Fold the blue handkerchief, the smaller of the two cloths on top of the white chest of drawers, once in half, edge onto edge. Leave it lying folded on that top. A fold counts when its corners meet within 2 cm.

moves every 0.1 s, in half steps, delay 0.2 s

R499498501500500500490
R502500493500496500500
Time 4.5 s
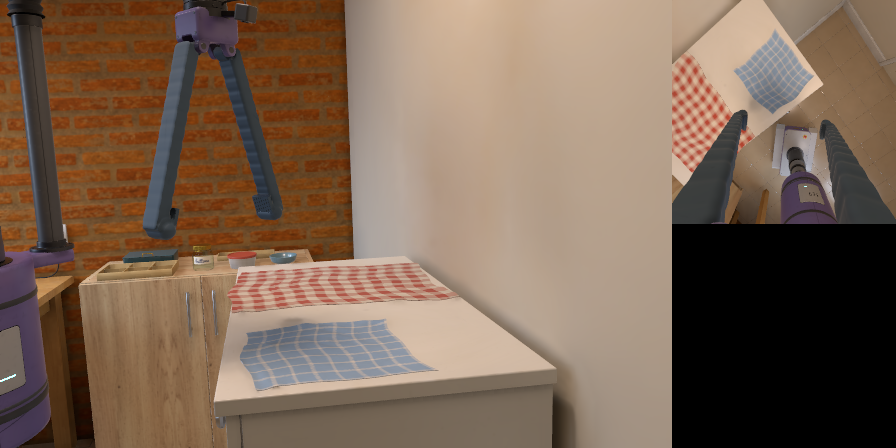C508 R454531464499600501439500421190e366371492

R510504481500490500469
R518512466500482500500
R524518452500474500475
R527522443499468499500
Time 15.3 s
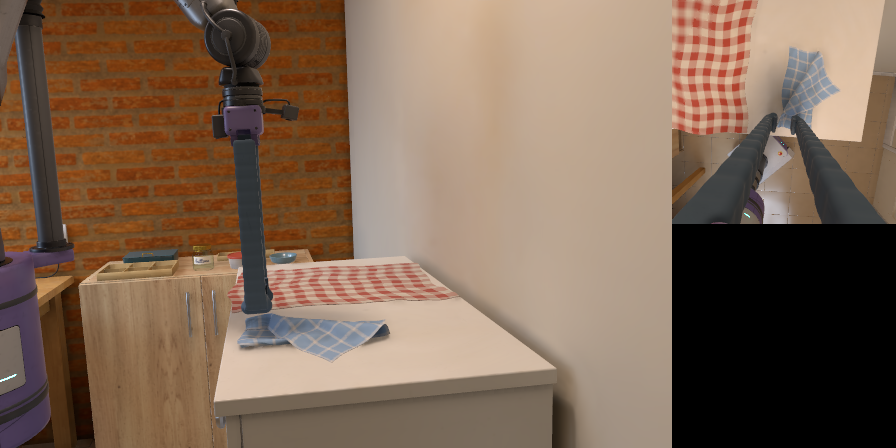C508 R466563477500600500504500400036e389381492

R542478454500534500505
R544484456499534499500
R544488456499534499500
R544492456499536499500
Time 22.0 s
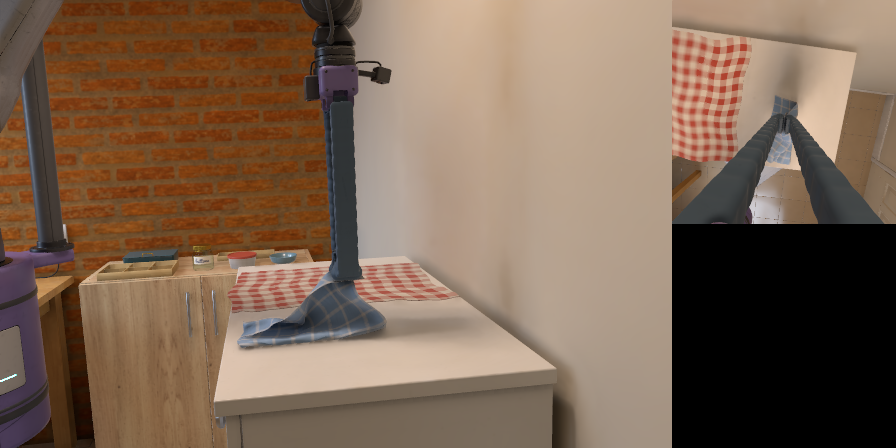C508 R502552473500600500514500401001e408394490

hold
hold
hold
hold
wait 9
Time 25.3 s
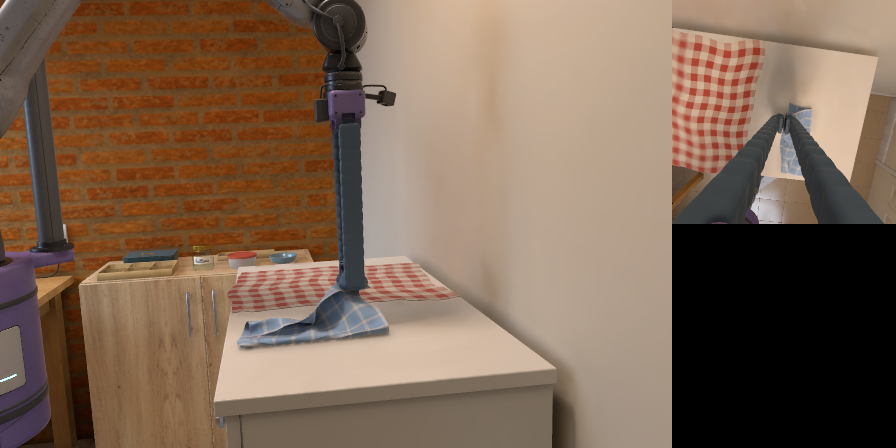C508 R505560487500600500514500401001e413398496

hold
hold
hold
hold
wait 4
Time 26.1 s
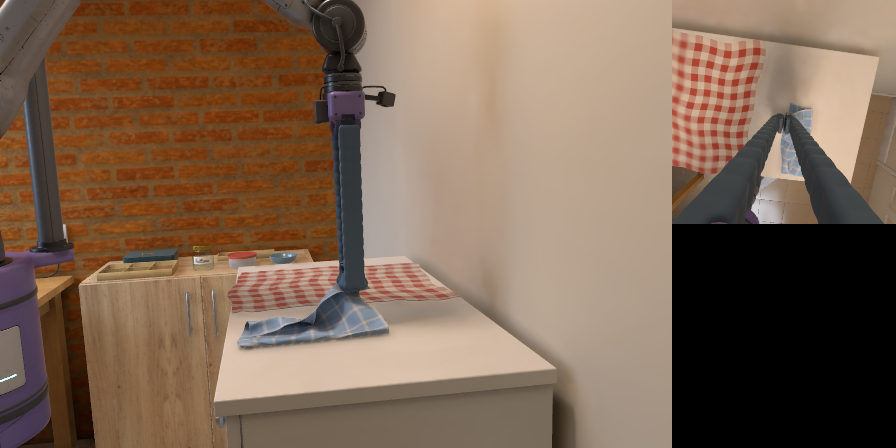C508 R505560487500600500514500401001e413398496

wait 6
R501504501
R507514502
R513524502
R516530499
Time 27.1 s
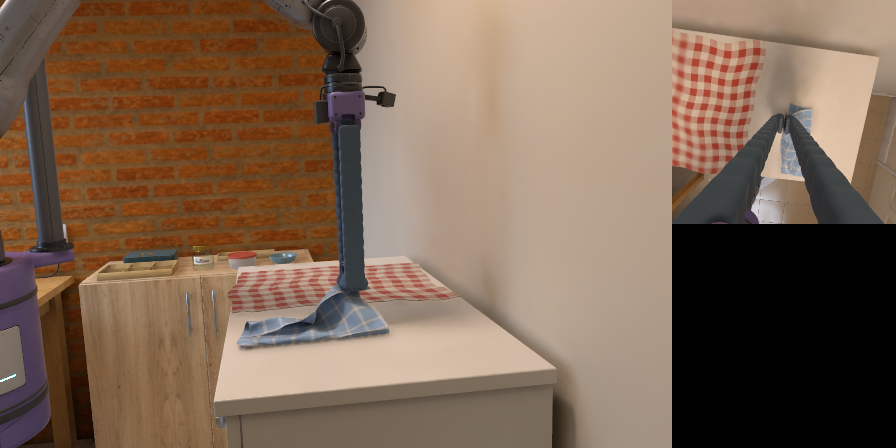C508 R505561487500600500514500401001e414399496

R516532497
R514532495
R512524495
R507516496
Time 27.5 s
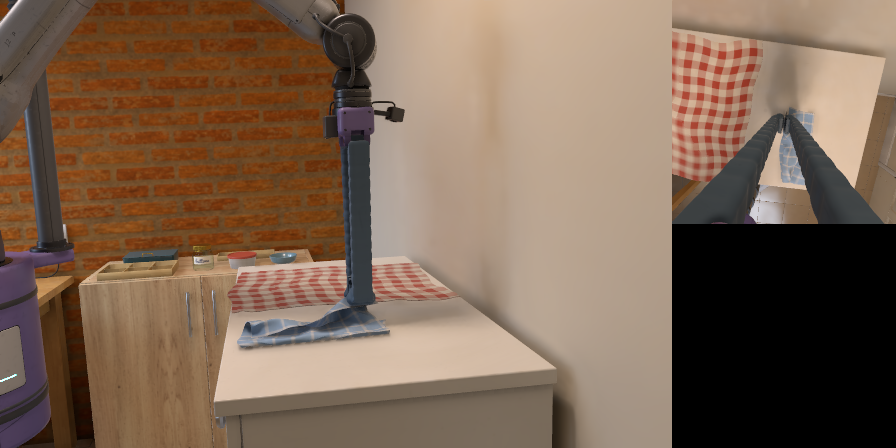C508 R508567486499600500514500401001e418403496

R503506497
R500500500
hold
hold
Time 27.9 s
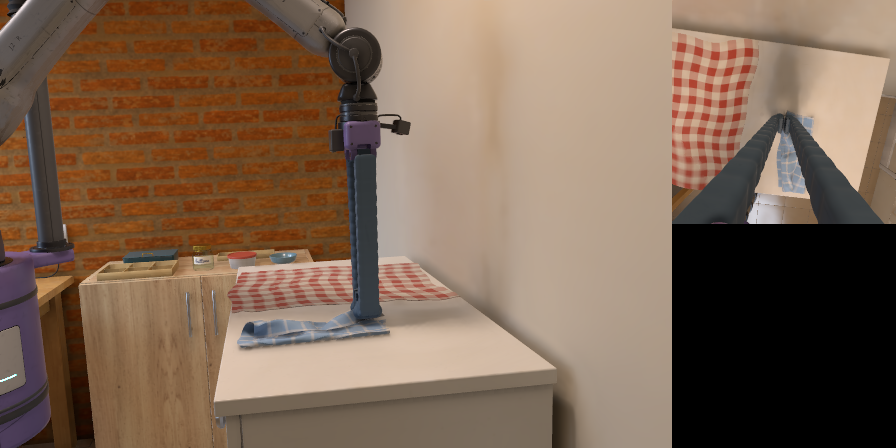C508 R510572485500600500514500401001e421406495

R498494507
R498494510500500500512
R497494508
R497494503500500500521
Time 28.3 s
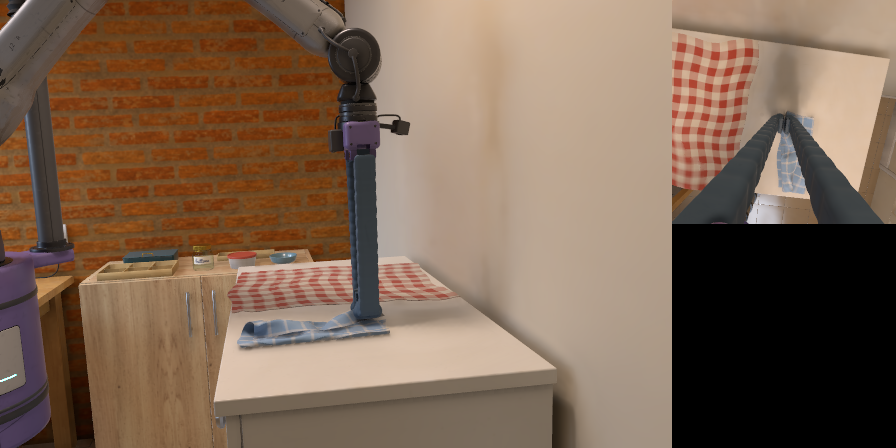C508 R510572486500600500514500401001e421405495

R499492501
R500490500500500500509
R499480501
R497470500500498500500
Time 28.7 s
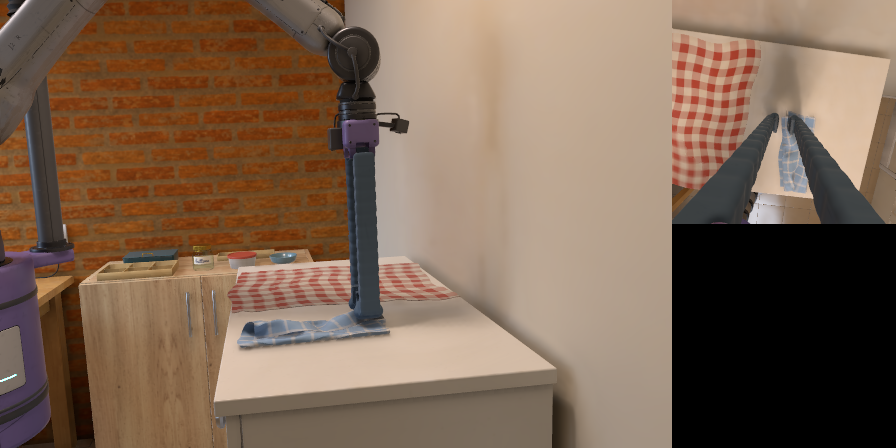C508 R510571487500600500514500401028e421405496

R494460500500496500500
R490458495500494500500
R474452483500492500500
R452452470500488500497
